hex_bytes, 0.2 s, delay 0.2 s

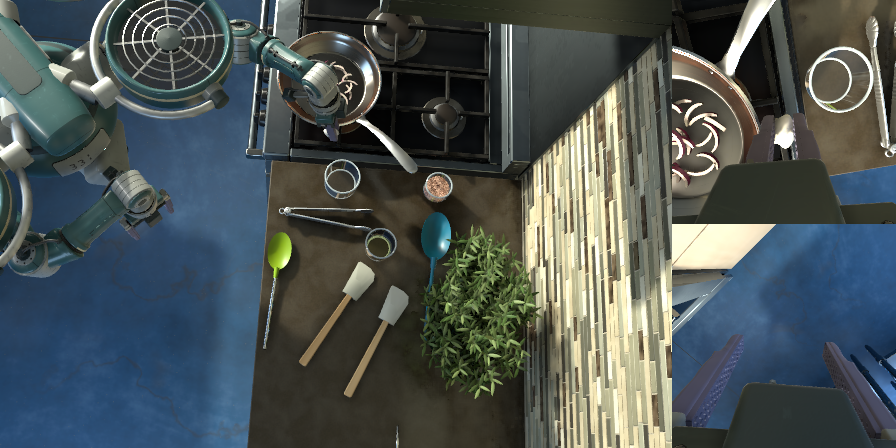R -282 1545 422, 0 100 0, -75 0 -67, 80. L 116 1576 658, 20 98 -7, -14 -5 -99, 17. Camera 1703, 7 96 26, 100 -8 0

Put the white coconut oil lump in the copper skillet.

8008008008008008000006AB5FE7B88327457FFCA9
